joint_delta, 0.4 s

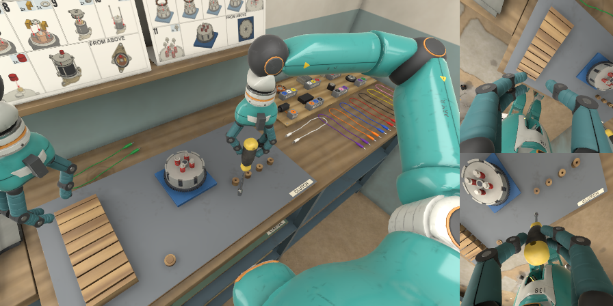R joints 118 74 -83 115 -68 89 4, 412 -191 263, 0 0 -100, -49 -87 0, 24, tips 0 -23 145, 12 15 147, -12 23 147. L joints 99 64 -54 97 -79 109 -3, 479 209 292, 0 0 -100, 50 -87 0, 30, tips 0 24 145, 12 -23 147, -12 -23 147. Torso joints 457. Base. Camera 130 133 692, 50 -47 -73, -60 -79 9

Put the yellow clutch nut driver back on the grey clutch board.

R489584470631482453933486t500505498i500496499m500495499 L500500500500500500500499t500500500i500501500
